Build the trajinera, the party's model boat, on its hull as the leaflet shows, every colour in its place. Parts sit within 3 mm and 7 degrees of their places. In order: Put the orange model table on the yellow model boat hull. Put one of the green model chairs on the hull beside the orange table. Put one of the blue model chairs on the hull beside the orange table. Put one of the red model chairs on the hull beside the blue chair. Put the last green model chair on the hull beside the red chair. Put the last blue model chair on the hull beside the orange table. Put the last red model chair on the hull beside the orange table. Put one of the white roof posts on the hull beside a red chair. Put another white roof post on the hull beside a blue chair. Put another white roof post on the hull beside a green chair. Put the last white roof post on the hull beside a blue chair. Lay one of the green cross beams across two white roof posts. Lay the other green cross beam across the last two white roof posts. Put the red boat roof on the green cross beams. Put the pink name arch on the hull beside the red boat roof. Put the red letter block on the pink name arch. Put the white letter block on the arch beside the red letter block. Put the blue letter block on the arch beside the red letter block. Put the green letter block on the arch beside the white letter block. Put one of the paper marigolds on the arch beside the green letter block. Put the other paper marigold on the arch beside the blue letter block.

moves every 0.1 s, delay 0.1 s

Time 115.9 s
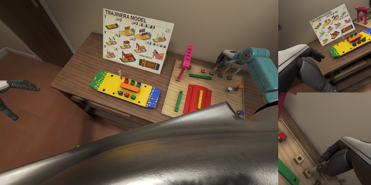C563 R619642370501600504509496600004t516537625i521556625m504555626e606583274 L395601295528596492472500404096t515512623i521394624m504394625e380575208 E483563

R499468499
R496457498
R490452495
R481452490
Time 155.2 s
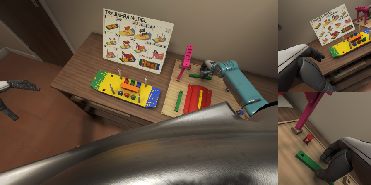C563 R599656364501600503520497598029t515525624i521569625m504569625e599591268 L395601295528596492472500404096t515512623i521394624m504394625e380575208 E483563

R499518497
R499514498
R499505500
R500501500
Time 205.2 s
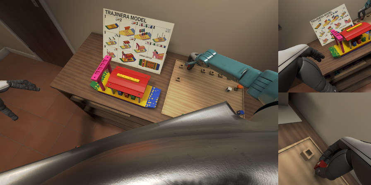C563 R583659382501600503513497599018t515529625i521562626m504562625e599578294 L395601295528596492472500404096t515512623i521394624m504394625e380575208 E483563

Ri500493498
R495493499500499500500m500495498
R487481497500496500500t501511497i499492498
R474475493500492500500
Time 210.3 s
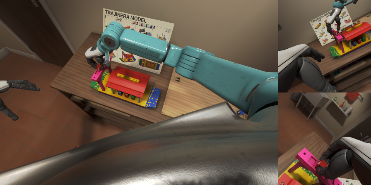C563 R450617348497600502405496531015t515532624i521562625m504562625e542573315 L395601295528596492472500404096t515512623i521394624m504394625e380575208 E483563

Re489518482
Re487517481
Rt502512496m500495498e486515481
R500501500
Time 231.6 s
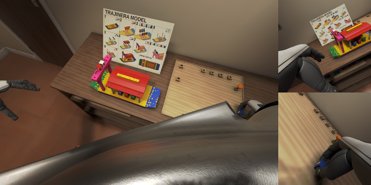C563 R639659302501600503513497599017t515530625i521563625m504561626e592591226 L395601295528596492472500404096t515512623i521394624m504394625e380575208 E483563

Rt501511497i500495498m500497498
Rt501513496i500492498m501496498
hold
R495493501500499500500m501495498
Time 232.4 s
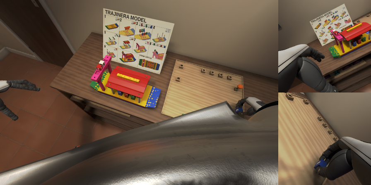C563 R630652304501600503503497600015t516532624i521562625m505562625e591590223 L395601295528596492472500404096t515512623i521394624m504394625e380575208 E483563

R444485511500482500500
R445485511500482500500
R445485511500482501500
R445485511500483501500
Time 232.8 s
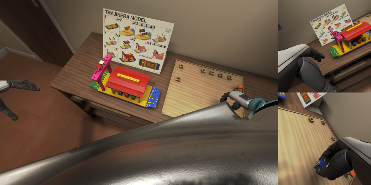C563 R607645309500600502478498597015t516532624i521562625m505562625e589590219 L395601295528596492472500404096t515512623i521394624m504394625e380575208 E483563

R444485511500484501500e496505505
R444485511500485501500e495507509
R445485511500485501500e497508512
R445485512500485500500
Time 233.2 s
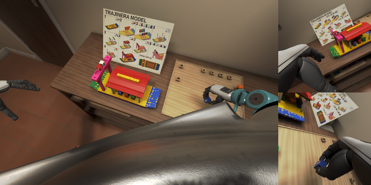C563 R584639313499600502456498590015t516532624i521562625m505562625e587591221 L395601295528596492472500404096t515512623i521394624m504394625e380575208 E483563

R445485512500486500500
R445485511500487501500
R445485511500487501500e492513526
R445485511500488501500e489515530
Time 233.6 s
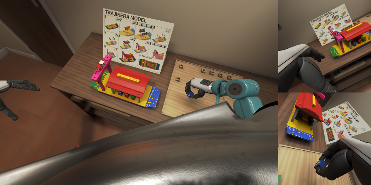C563 R561632318499600502439498579015t516532624i521562625m505562625e587595229 L395601295528596492472500404096t515512623i521394624m504394625e380575208 E483563

R445485512500488501500e486514534
R445485511500489500500e484513536
R445484511500489500500e480512538
R445485511500490501500e476511539
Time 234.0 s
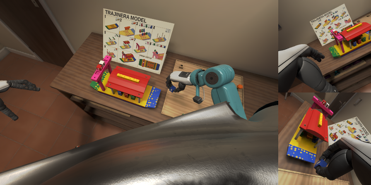C563 R537626323499600502426498568015t516532624i521562625m505562625e581601243 L395601295528596492472500404096t515512623i521394624m504394625e380575208 E483563

R445485512500490501500e472509539
R444485511500491501500e476504542
R444485511500491500500e479500544
R445485511500492500500e480496545
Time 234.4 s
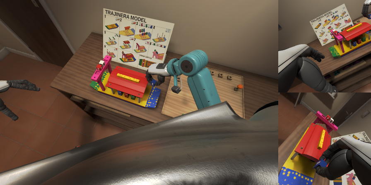C563 R514620328498600501418498557015t516532624i521562625m505562625e571605260 L395601295528596492472500404096t515512623i521394624m504394625e380575208 E483563

R445484511500493501500e478492545
R444484511500493501500e480488546
R444485511500493501500e481482549
R445485511500494501500e480478549
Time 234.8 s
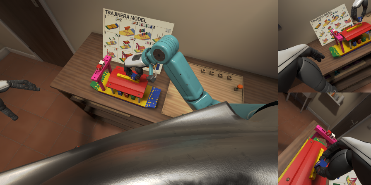C563 R491613333498600501412498547015t516532624i521562625m505562625e562602280 L395601295528596492472500404096t515512623i521394624m504394625e380575208 E483563

R445485511500495501500e477474546
R444485511500495502500e474470543
R444484511500495502500t502511497i499492498m500494498e470467538
R446490511500496501500e464472525
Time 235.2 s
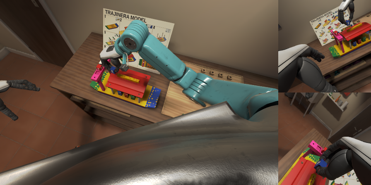C563 R468607338498600501408498540015t516532624i521562625m505562625e552590300 L395601295528596492472500404096t515512623i521394624m504394625e380575208 E483563

R450501510500497501500
R461514507
R479524503500499502500
R493523501
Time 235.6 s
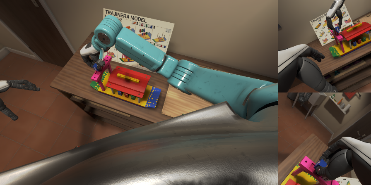C563 R450609342499600501407498537015t517531624i521562625m504561625e537581307 L395601295528596492472500404096t515512623i521394624m504394625e380575208 E483563

R499513500
hold
hold
hold
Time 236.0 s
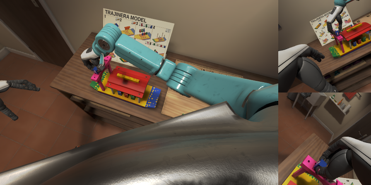C563 R448614342497600501407497536015t517531624i521562625m504561625e536583305 L395601295528596492472500404096t515512623i521394624m504394625e380575208 E483563

R501500500499495501500
R500501500499491501500
R500502500500491501500
R500502500500494501500
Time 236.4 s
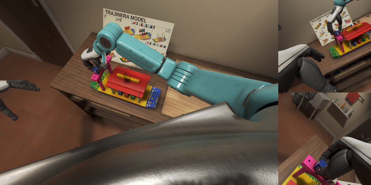C563 R448614342496600500404496529015t517531624i521562625m504561625e537582306 L395601295528596492472500404096t515512623i521394624m504394625e380575208 E483563

R500502500500497501500t500512497m500496498
R500502500
R500504500
R500505500
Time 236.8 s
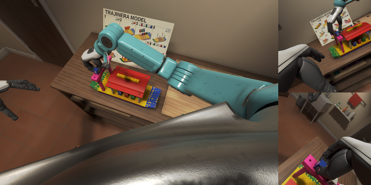C563 R448615342495600500403495525015t516531624i521562625m504561625e537582306 L395601295528596492472500404096t515512623i521394624m504394625e380575208 E483563

R500505500
R500504500
R500503500
hold
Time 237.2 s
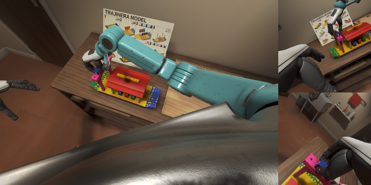C563 R448617342495600500403495525015t516531624i521562625m504561625e537583306 L395601295528596492472500404096t515512623i521394624m504394625e380575208 E483563

hold
Rt500506498i500496499m500498499
Rt501500500i500499500m500499500
R500500500t500499500i500501500m500501500
Rt500499500i500502500m500502500
Rt500498500i500503500m500503500
Rt500497500i500503500m500503500
Rt500493500i500507500m500508500
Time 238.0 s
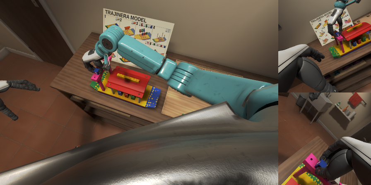C563 R449617342495600500403495525020t516529624i521564626m504563625e537583306 L395601295528596492472500404096t515512623i521394624m504394625e380575208 E483563

Rt499495500
Ri500504500
hold
hold
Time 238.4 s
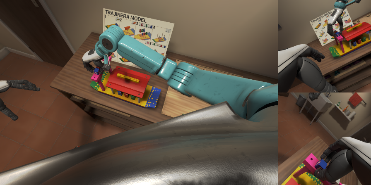C563 R449617342495600500403495525032t516523624i521571626m504570625e537583306 L395601295528596492472500404096t515512623i521394624m504394625e380575208 E483563

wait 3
R500492500
R500480499
R501466499500499500500
R503454498
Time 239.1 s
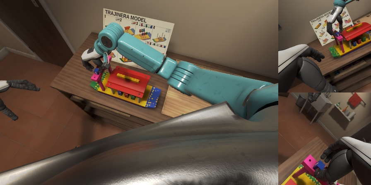C563 R448613342495600500403495525033t515523624i521571626m504571625e537582307 L395601295528596492472500404096t515512623i521394624m504394625e380575208 E483563

R508448496500497500500
R515447493500495500500e509479519
R523452489500492499500e520477522
R532459484500489499500e530477522
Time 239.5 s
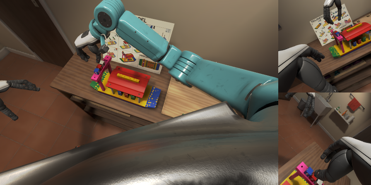C563 R452593340495600500402495521033t515523624i521571626m504571625e539575313 L395601295529596492472500404096t515512623i521394624m504394625e380575208 E483563

R539471479499486499500e536486515
R545482476499483500500
R549493474499482500500
R550502474499482499500
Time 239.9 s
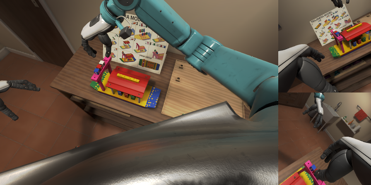C563 R467579332495600500400495502033t515523624i521571626m504571625e552569319 L395601295529596492472500404096t515512623i521394624m504394625e380575208 E483563

R550509474499484499500
R549513475499486499500
R549517476499489499500
R549520478499492499500
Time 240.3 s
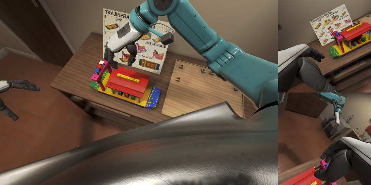C563 R488582321496600499402496479033t515523624i521571626m504571625e570573315 L395601295529595492472500404096t515512623i521394624m504394625e380575208 E483563

R548523479499495500500
R547526480500497500500
R546529481500500499500
R544532483500503499500
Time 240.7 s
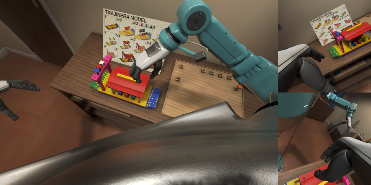C563 R508591312496600499404496471033t515523624i521571626m504571625e592576303 L395601295529595492472500404096t515512623i521394624m504394625e380575208 E483563

R542534485500506499500
R541536487500508499500
R540538488500510500500e543468457
R538540489500513500500e536462463
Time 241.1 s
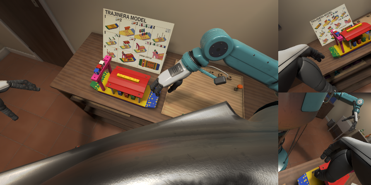C563 R526605305497600499402497479033t515523624i521571626m504571625e614569284 L395601295529596492472500404096t515512623i521394624m504394625e380575208 E483563

R536543490500515499500
R535544491499516499500
R534544492499518500500
R533545493500519500500e508489479
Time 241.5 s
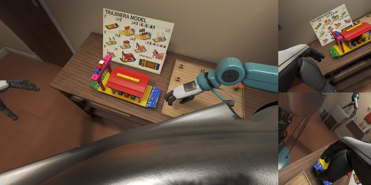C563 R541622301497600500400497499033t515523624i521571626m504571625e626552272 L395601295529596492472500404096t515512623i521394624m504394625e380575208 E483563

R532545493500519500500
R531546492500519499500
R526542493500517499500
R518537495500512499500
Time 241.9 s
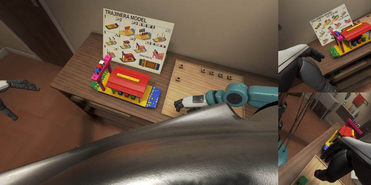C563 R554641298497600500404497527033t515523624i521571626m504571625e628552262 L395601295528596492472500404096t515512623i521394624m504394625e380575208 E483563

R510526498500506499500
R504512500
hold
hold
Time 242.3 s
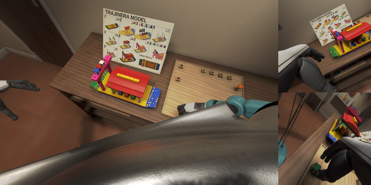C563 R560652297497600501407497537033t515523624i521571626m504571625e626558256 L395601295528596492472500404096t515512623i521394624m504394625e380575208 E483563

hold
R500507500
R500513500
R500515500
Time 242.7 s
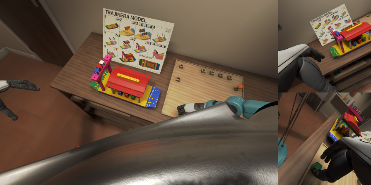C563 R560654297498600500407498537033t515523624i521571626m504571625e626559256 L395601295528596492472500404096t515512623i521394624m504394625e380575208 E483563

R500514500
R500509500
hold
hold
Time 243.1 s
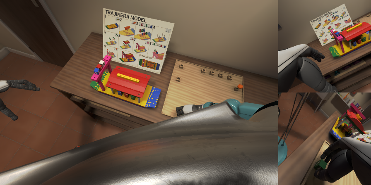C563 R560658297498600501407498537033t515523624i521571626m504571625e624563256 L395601295528596492472500404096t515512623i521394624m504394625e380575208 E483563

hold
Rt500506500i500494500m500495500
hold
Rt500506500i500494500m500495500
Rt500505500i500494500m500495500
Rt500504500i500494500m500495500
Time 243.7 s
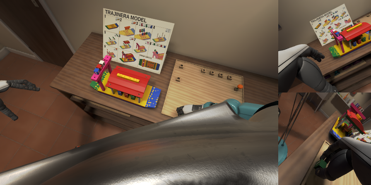C563 R560658297498600501407498537022t515528625i521565626m504566625e624563256 L395601295528596492472500404096t515512623i521394624m504394625e380575208 E483563

Rt500504500i500494500m500495500
Rt500501500i500497500m500499500
Rt500507498i500495498m500499499
Rt501512496i500493497m500498498
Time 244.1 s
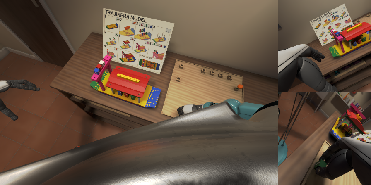C563 R560658297498600501407498537017t515530625i521561626m504562626e624563256 L395601295528596492472500404096t515512623i521394624m504394625e380575208 E483563

Rt501515495i499491496m500496498
R497492502
R491478504i499490497m500495499
R481467507
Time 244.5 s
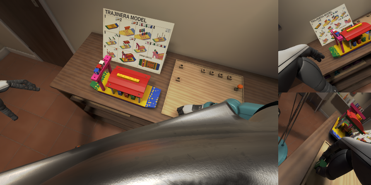C563 R559657297498600500407498537016t515532624i521561625m504563625e625562256 L395601295528596492472500404096t515512623i521394624m504394625e380575208 E483563

R469463512
R462463516
R459464518
R457466519e479534511
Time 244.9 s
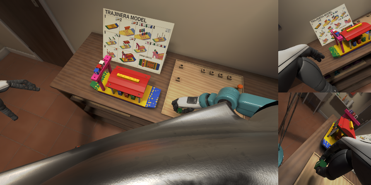C563 R548643302498600501407498537015t515531624i521561626m504562626e623566254 L395601295528596492472500404096t515512623i521394624m504394625e380575209 E483563

R456468520501500501500
R456469521
R456471523
R456473524
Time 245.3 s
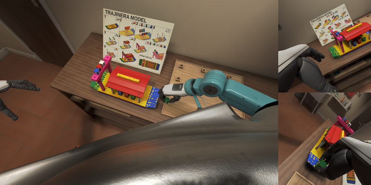C563 R530629310497600501407497537015t515531624i521561626m504562626e613580261 L395601295528596492472500404096t515512623i521394624m504394625e380575209 E483563

R455474525
R455475526
R454477527
R454480529500499501500
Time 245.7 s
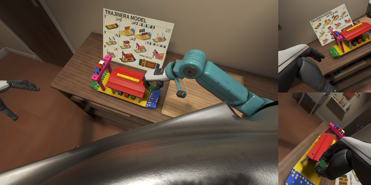C563 R511618321497600501407497537015t515531624i521561626m504562626e594591278 L395601295528596492472500404096t515512623i521394624m504394625e380575208 E483563

R454481530
R454483530
R454484531
R454486531
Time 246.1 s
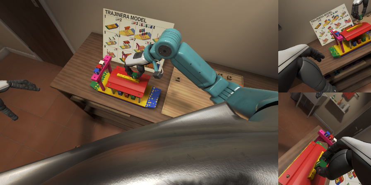C563 R492610334497600501407497536015t515531624i521561626m504562626e573592295 L395601295528596492472500404096t515512623i521394624m504394625e380575208 E483563

R455488532
R454490533500500500500
R454491533e462468529
R457497532501500500500e468466527
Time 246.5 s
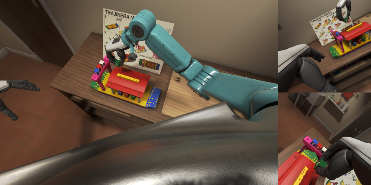C563 R473605347497600500407498536015t515531624i521561626m504562626e553585306 L395601295528596492472500404096t515512623i521394624m504394625e380575208 E483563

R462508531e467474515
R471519523
R485526512
R496524504
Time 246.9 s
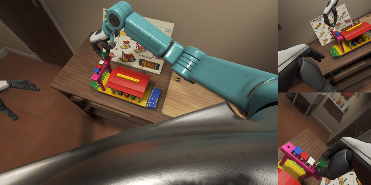C563 R457607359498600500407498536015t515531624i521561626m504562626e539574314 L395601295528596492472500404096t515512623i521394624m504394625e380575208 E483563

R501514501
hold
R500501500
hold
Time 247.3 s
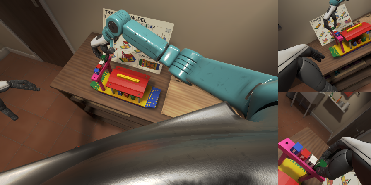C563 R456614360498600501407498536015t515531624i521561626m504562626e538575312 L395601295528596492472500404096t515512623i521394624m504394625e380575208 E483563

hold
R500501500501502501500
R500503500501503502500
R500504500
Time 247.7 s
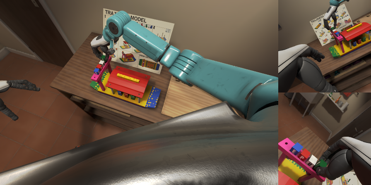C563 R455614360497600502408496538015t515531624i521561626m504562626e538576312 L395601295528596492472500404096t515512623i521394624m504394625e380575208 E483563

R500504500
R500505500
R500505500
R500505500
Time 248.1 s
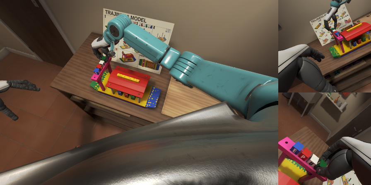C563 R455616360496600502408495539015t515531624i521561626m504562626e539577311 L395601295528596492472500404096t515512623i521394624m504394625e380575208 E483563

R500504499
R500503499
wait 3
Rt501507499i500495499m500497499
R500501500t499500500i500499500m500499500
Rt500499500i500501500m500501500
